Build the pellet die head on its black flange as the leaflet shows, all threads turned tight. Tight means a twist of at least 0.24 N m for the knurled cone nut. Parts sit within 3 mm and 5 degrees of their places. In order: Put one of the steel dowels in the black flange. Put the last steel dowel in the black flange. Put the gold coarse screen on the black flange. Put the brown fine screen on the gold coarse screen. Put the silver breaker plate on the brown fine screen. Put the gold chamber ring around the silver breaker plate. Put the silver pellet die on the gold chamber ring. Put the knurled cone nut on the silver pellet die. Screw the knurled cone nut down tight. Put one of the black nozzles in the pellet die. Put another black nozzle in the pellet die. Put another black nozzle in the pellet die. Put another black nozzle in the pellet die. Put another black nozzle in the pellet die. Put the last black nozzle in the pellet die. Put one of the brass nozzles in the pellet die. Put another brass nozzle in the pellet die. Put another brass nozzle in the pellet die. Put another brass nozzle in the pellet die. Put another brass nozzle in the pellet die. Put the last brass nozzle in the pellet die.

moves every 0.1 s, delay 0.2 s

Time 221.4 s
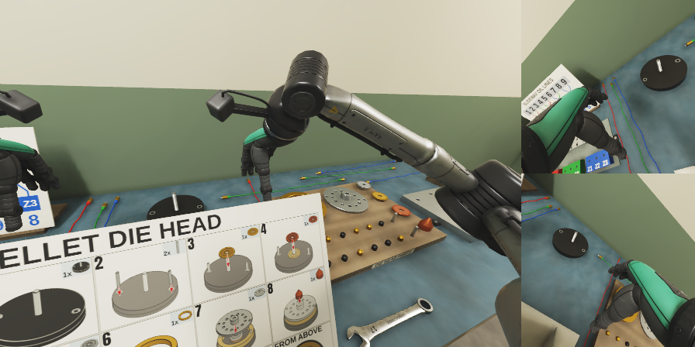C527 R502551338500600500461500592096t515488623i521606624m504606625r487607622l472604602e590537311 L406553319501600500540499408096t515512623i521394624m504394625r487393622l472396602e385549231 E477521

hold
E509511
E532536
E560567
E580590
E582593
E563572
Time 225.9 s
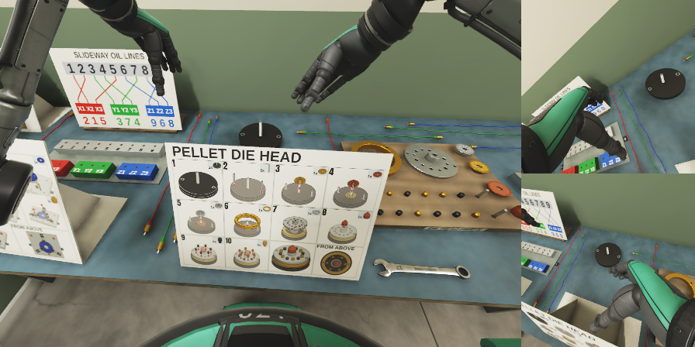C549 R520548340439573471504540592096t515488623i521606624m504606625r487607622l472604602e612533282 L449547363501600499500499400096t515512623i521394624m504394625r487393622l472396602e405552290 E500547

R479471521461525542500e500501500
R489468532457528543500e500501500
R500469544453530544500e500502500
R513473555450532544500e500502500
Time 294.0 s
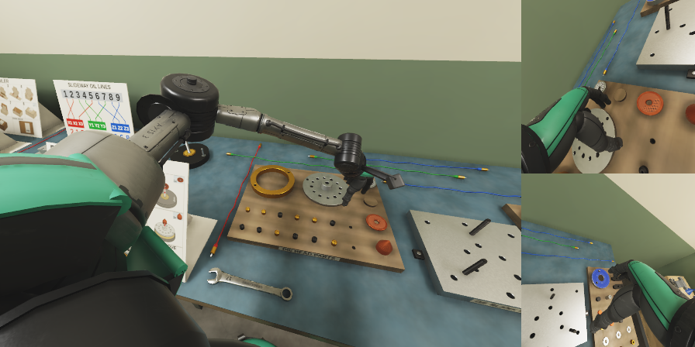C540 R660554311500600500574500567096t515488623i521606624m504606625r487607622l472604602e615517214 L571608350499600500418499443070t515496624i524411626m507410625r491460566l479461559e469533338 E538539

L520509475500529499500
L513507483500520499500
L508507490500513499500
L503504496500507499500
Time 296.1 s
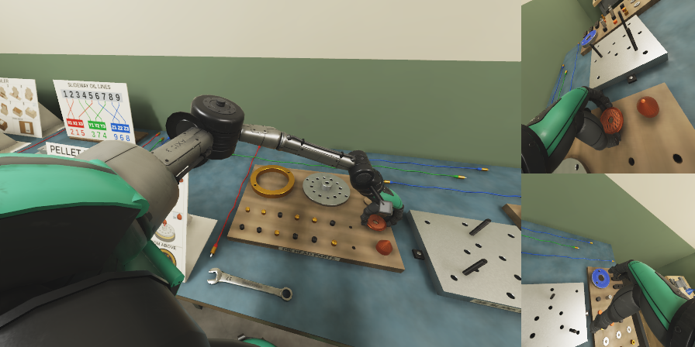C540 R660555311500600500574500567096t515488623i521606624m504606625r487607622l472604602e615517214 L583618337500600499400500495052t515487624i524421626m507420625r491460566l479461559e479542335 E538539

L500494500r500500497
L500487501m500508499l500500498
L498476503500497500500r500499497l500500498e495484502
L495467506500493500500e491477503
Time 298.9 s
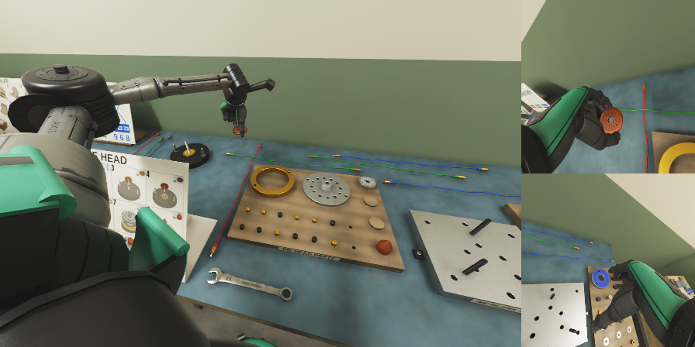C540 R660554311500600500574500567096t515488623i521606624m504606625r487607622l472604602e615517214 L479583414501600500532500405049t515485624i523422625m506421625r490458556l478458551e425527329 E538539

L436512520501498501500e486505492
L436513518e489506494
L437516516e492508496
L440515514500499500500e495506497
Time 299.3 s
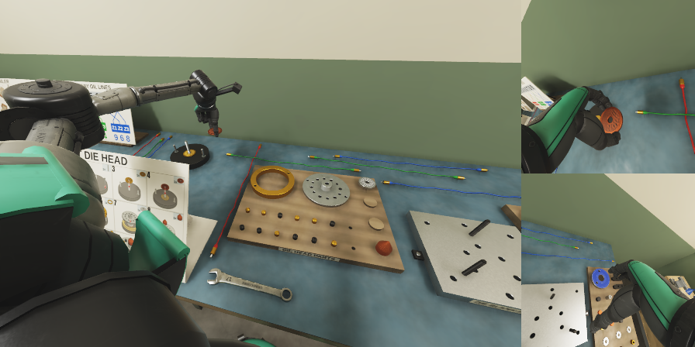C540 R660555311500600500574500567096t515488623i521606624m504606625r487607622l472604602e615517214 L450589425501600500536499407049t515485624i523422625m506421625r490458556l478458551e419531326 E538539

L449514511
L459513507
L472511504
L483509502
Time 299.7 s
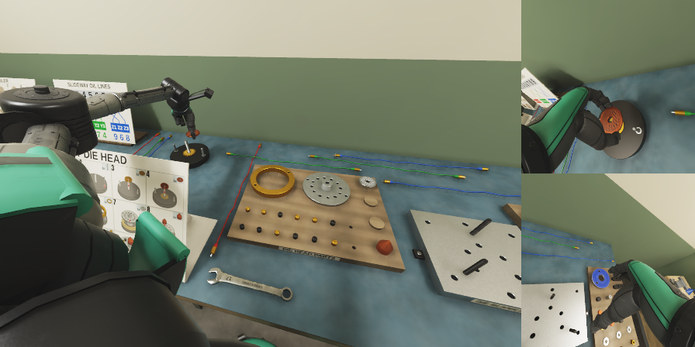C540 R660554311500600500574500567096t515488623i521606624m504606625r487607622l472604602e615517213 L426595430501600499537499407049t515485624i523422625m506421625r490458556l478458551e417533325 E538539

L493505501
Lt500485498r500499500
hold
hold
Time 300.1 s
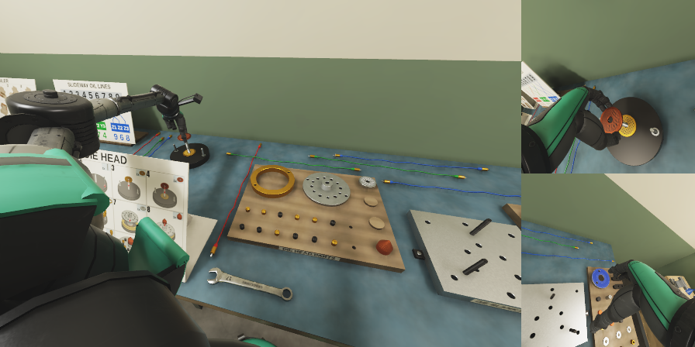C540 R660554311500600500574500567096t515488623i521606624m504606625r487607622l472604602e615517214 L418599431501600500538500407049t515485624i523422625m506421625r490458556l478458551e417534325 E538539

L501505500500500501500
L501511500499499502500
L501514500
L500513500
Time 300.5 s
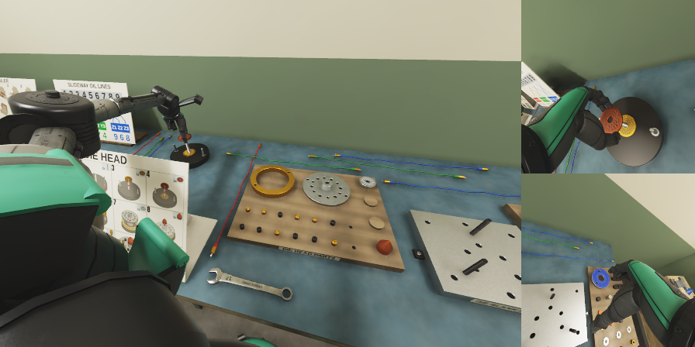C540 R660554311500600500574500567096t515488623i521606624m504606625r487607622l472604602e615517214 L418599431500600500538500407049t515485624i523422625m506421625r490457556l478458551e418534325 E538539

L500508499
hold
hold
hold
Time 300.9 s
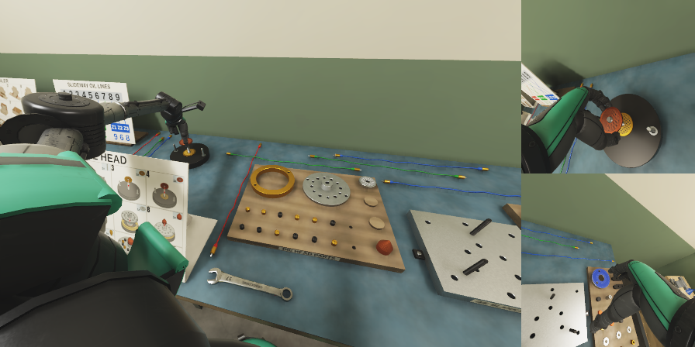C540 R660554311500600500574500567096t515488623i521606624m504606625r487607622l472604602e615517213 L418605431499600499538500408049t515485624i523421625m506421625r490457556l478458551e419536326 E538539

L500509500
L500519500
L500525499
L500525499
L500522499
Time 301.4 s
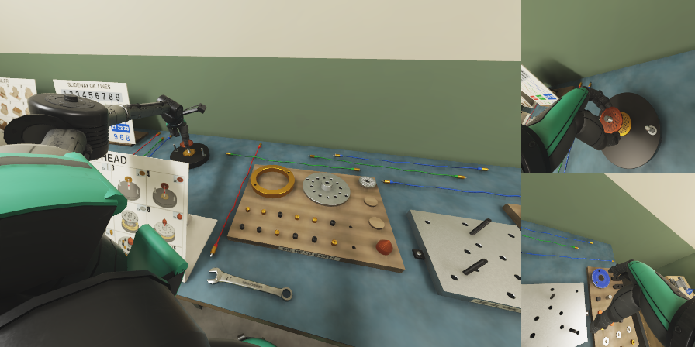C540 R660554311500600500574500567096t515488623i521606624m504606625r487607622l472604602e615517214 L418608431499600499538500408049t515485624i523421625m506421625r490457556l478458551e421537327 E538539

L500516499
L500507499
L500502499
hold
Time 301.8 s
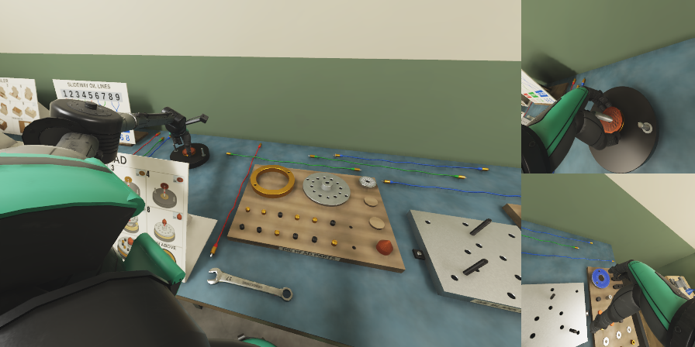C540 R660554311500600500574500567096t515488623i521606624m504606625r487607622l472604602e615517213 L418617431499600499538500408049t515485624i523421625m506421625r490457556l478458551e423540329 E538539

hold
Lt500489499i500505500m500507499
Lt500496500i500502500m500502500
Lt500501500i500499500m500499500
Lt500501500i500498500
Lt500502500i500498500m500498500
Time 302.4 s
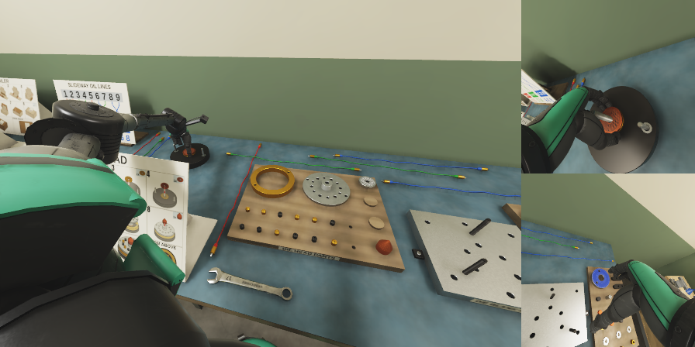C540 R660554311500600500574500567096t515488623i521606624m504606625r487607622l472604602e615517214 L418617432499600500539500408049t515485624i524421625m506421625r490457556l478458551e424540329 E538539

Lt500502500i500497500m500497500
Lt500506500i500494500m500494500r500501501l500501501
Lt500511500i500489500m500490500r500501502
Lt501512500i500488500m500490500r500502506l501502505
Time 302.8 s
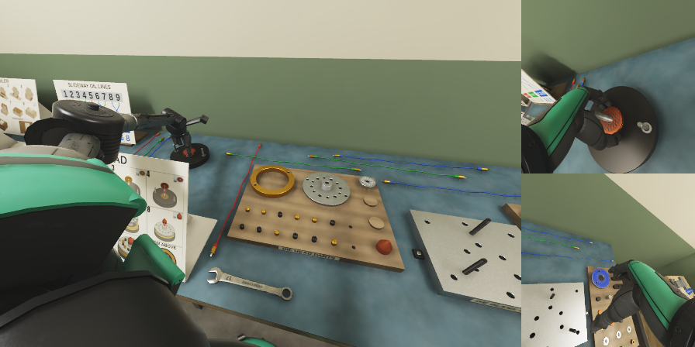C540 R660554311500600500574500567096t515488623i521606624m504606625r487607622l472604602e615517214 L418617432499600499539500408053t515487624i524419625m506418625r490457556l478458551e423540329 E538539

Lt501509500i500490500m500491500r500501504l501501504
Lt500501500r500503504l501502504
Lt500497500i500501500r500502503l501501503
Lt500497500i500502500m500499500r500500505l500500504
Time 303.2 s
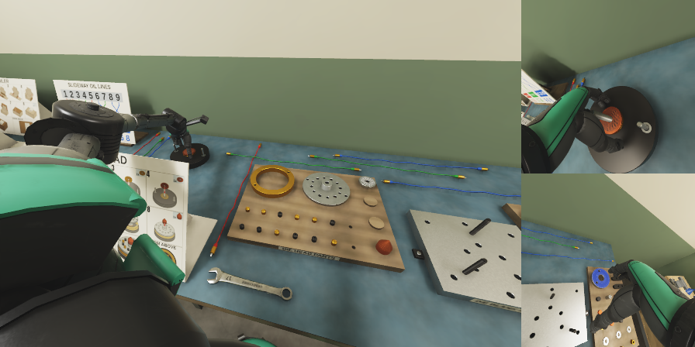C540 R660554311500600500574500567096t515488623i521606624m504606625r487607622l472604602e615517214 L418617432498600500539500408077t515499624i524406625m507409625r490459561l478460555e423540329 E538539

Lt500492501i500505501m500505501r500499502l500499502
Lt500487500i500508501m500509500r500499499l500499498
Lt500484500i499509501m500510500r500500497
Lt501486499i499508500r500500497
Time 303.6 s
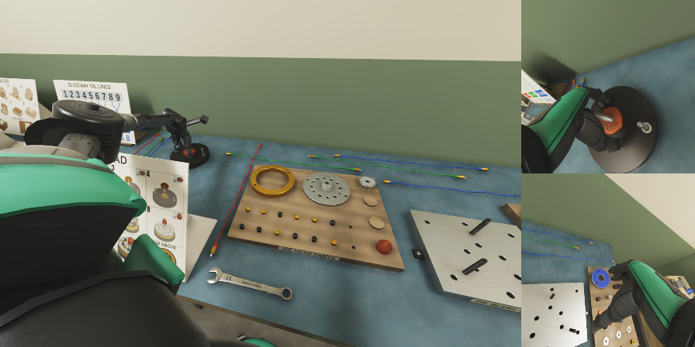C540 R660554311500600500574500567096t515488623i521606624m504606625r487607622l472604602e615517214 L418617432499600500539500408072t515495625i524408625m507409625r490460565l479461559e423540329 E538539

Lt500496500m500501500r500500497l501499498
L499501500t500497500i500507500m500504500r500500497l501499498
L499497500t500504500i501502500m500501501l500499498
L500489500r499499500l499500500
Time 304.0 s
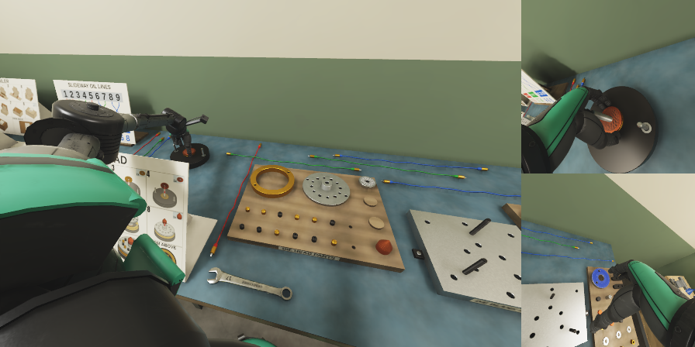C540 R660554311500600500574500567096t515488623i521606624m504606625r487607622l472604602e615517214 L418617432499600500539500408053t515484624i523415626m506417625r491460561l479460555e423540329 E538539

L500475500r499499502l500501502
L500464500t500503500m500498500r500500504l500501503
L500460500t500508500i500495500m500492500r500500503
L502462500r500500502l500500502
